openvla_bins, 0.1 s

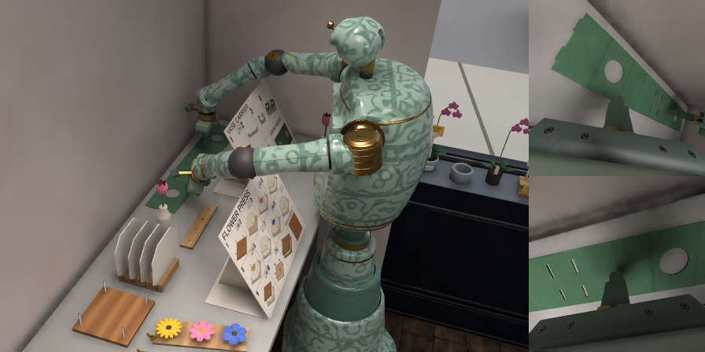R -221 -120 2315, -6 81 58, 32 -54 78, 0. L -260 35 2060, -39 32 86, 10 -92 38, 0. Base. Camera 1303, 4 -81 -59

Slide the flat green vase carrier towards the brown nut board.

128 128 128 128 128 128 0 128 128 128 128 128 128 1 128 123 128
